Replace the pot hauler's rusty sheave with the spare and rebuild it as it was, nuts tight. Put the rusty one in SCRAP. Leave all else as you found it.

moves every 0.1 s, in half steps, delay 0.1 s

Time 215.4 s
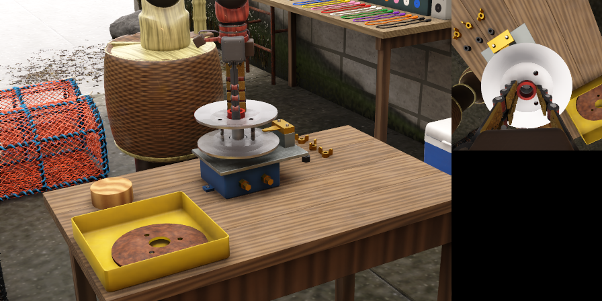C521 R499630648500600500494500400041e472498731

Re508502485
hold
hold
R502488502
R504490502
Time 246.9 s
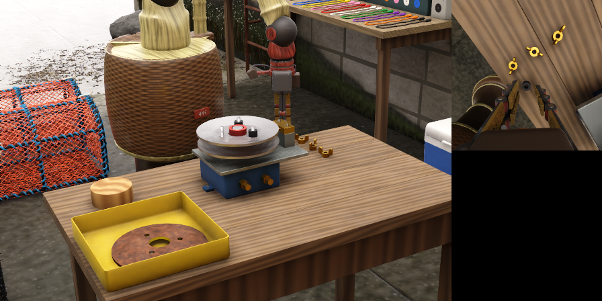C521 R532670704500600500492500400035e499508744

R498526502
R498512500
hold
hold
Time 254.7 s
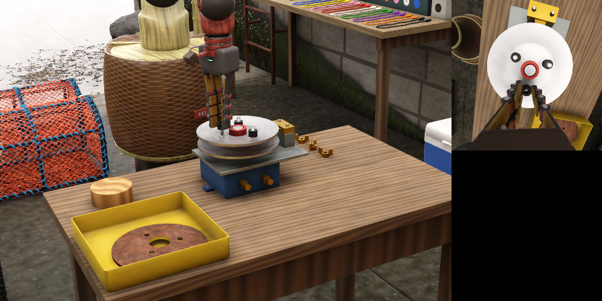C521 R490635643500600500565500424019e468503727

R491494505
R488494503
R490496499
R493496495
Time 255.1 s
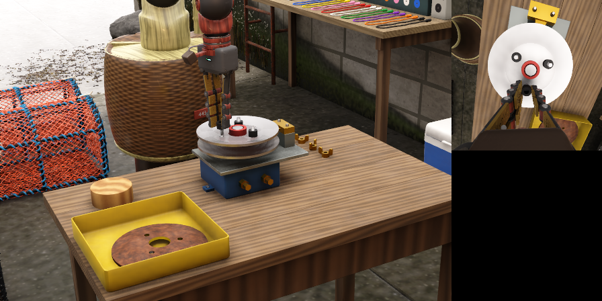C521 R490635643501600500565499424019e467503727

R497496494
R501496492
R503496494
R504496498
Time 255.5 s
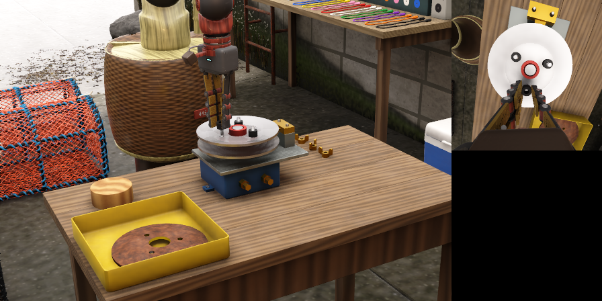C521 R490635643500600501565500424019e468504726

R502498500
R498498502
R496500502
R496500504
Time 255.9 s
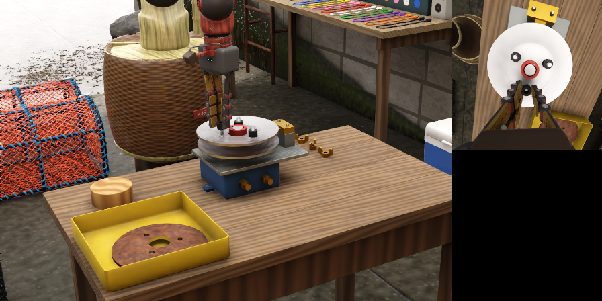C521 R490635643500600500565500424019e468504726

hold
hold
hold
R496508502
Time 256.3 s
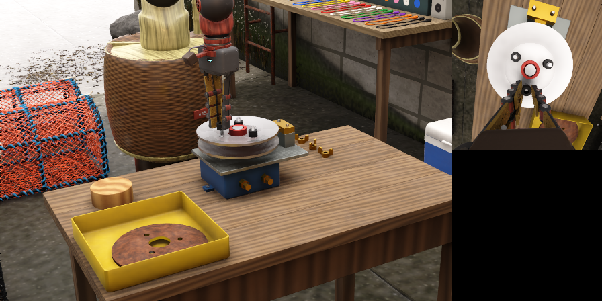C521 R490636643500600500565500424019e468504726

R496520502
R496524502
R498520500500500500515
R498510500
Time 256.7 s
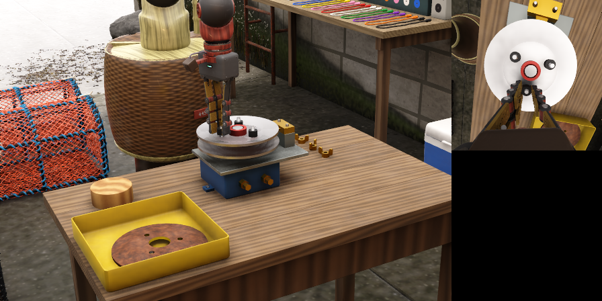C521 R490640643500600500565500424019e468506725

hold
hold
hold
hold
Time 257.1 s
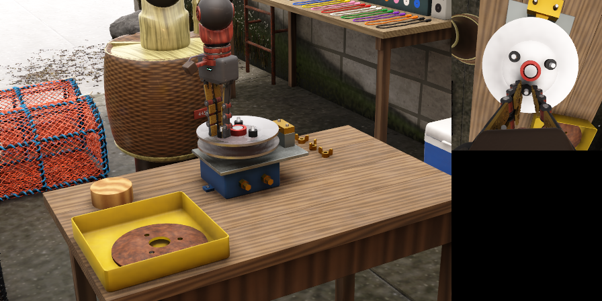C521 R490641643501600500565500424027e468506724

hold
hold
hold
hold
R500480504
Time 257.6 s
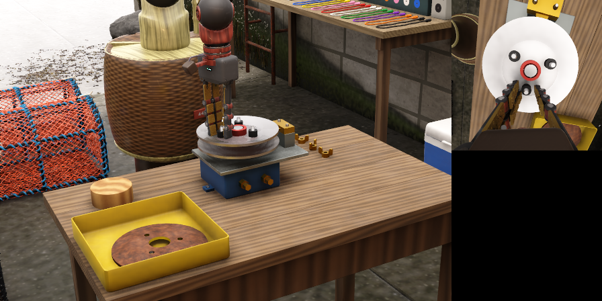C521 R490641643500600500565500424034e468506724

R500462504500500500505
R502444504498498500500
R507442511500494500500
R522450523500488500500
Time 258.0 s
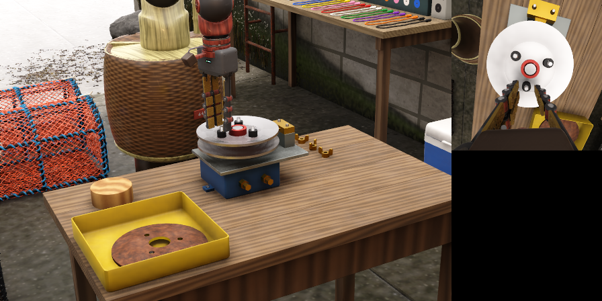C521 R490633643501600500565499424035e468502728

R538466535500482500500
R562482557500472502500
R582490576500464502500
R597494587500458500500
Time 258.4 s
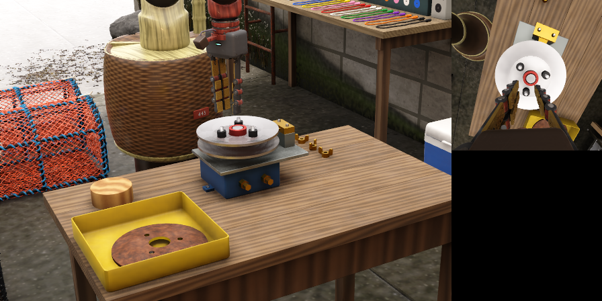C521 R500627652500600500577500436037e473497736

R600496592500456498500
R600498592502454498500
R602498594502454500500
R602498594502454500500
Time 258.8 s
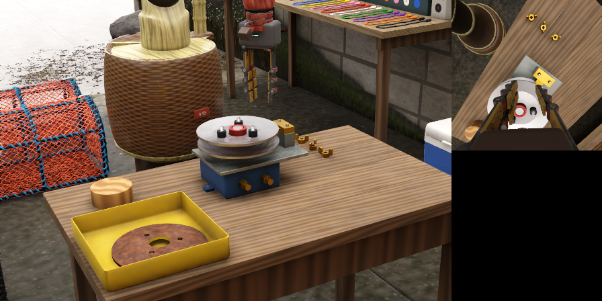C521 R521627670500600500593500464040e482493746

R600498592500454498500
R593504585500456498500
R582516576502460498500
R564538558502464498500
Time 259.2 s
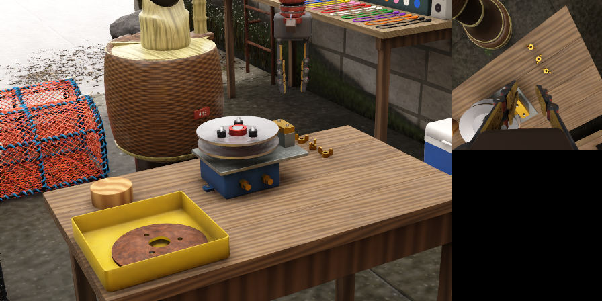C521 R542628689499600499600501496040e491493754

R546560541502470498500
R525586525502474498500
R513602512500478498500
R504606504500484498500
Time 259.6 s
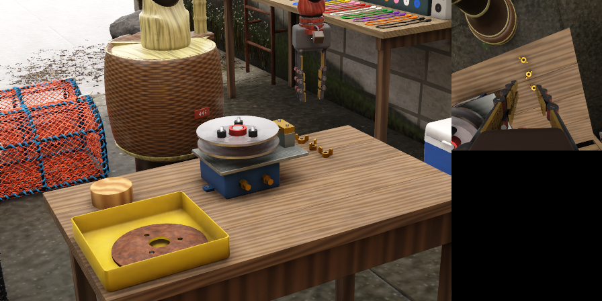C521 R551643697499600500598501518040e500501750

R500594500500488498500
R496570500500490498500
R496544500498494498500
R496518500
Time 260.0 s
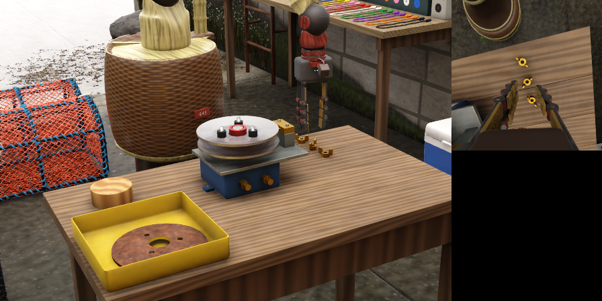C521 R552661697500600501596500527040e505510745

hold
hold
hold
R498500500500512500495
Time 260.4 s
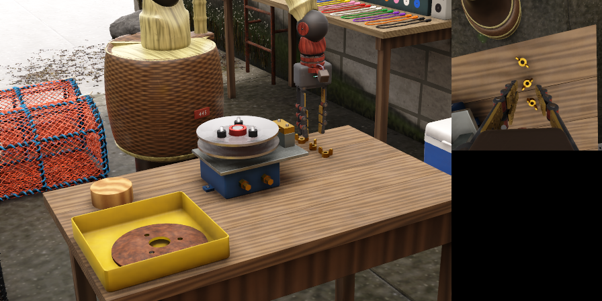C521 R552663697500600500596500527040e505511745

R498502500500528500500
R498504502500548500500
R498506502500562498500
R498508502500570498500
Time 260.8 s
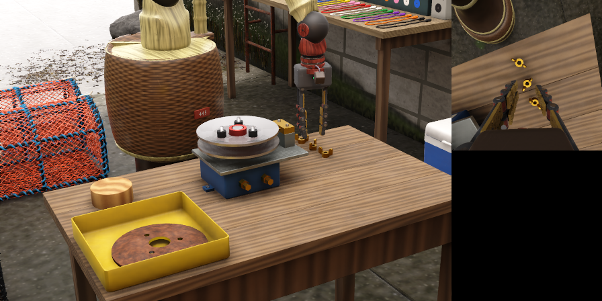C521 R552664697500600500600500502039e506512745

R498510502500574500500
R498510502500572500500
R498514502500568500500
R498518502500552498500
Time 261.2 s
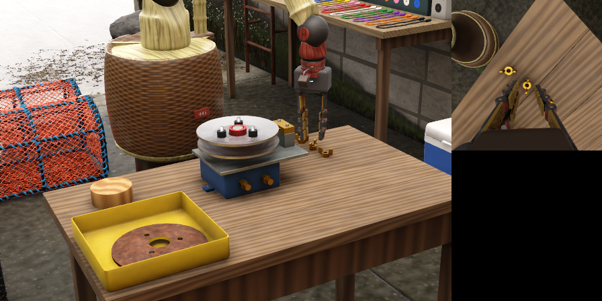C521 R552667697500600500587500452035e507514744

R498522502500534498500
R498526502500518500500
R498526500500506500465
R498516500
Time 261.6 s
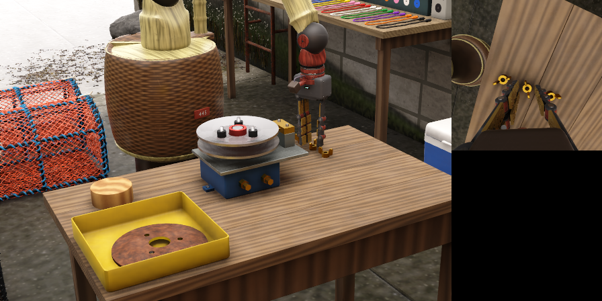C521 R552673698500600500574500433035e509518742

hold
hold
hold
hold
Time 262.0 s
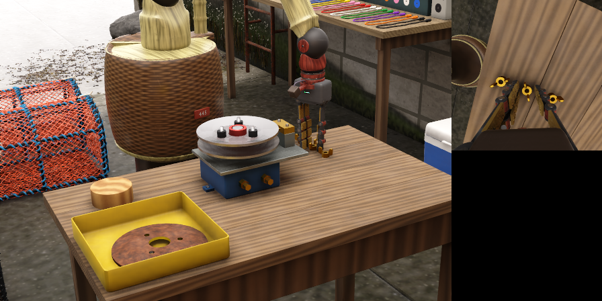C521 R552674698500600500575500433029e509518742

hold
hold
hold
hold
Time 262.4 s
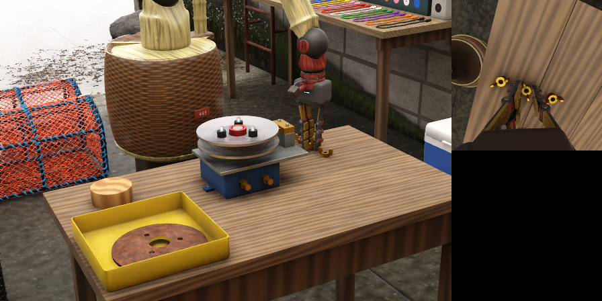C521 R552674697500600500575500433019e509518742

hold
hold
R498478500
R498460500
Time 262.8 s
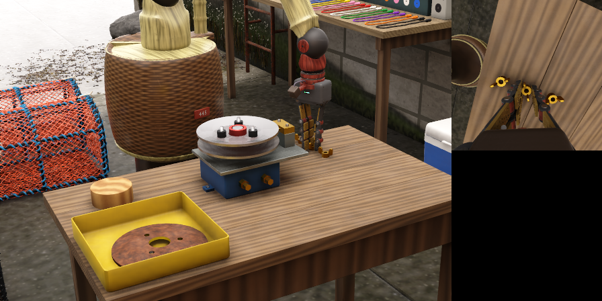C521 R552673698500600500575500433018e508517742

R498452500
R496458502
R498474502
hold
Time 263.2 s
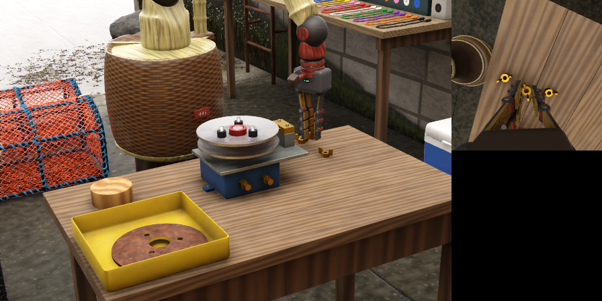C521 R552665698500600500575499433018e506512745

R498498500
hold
R496492500
R496480502500498500500
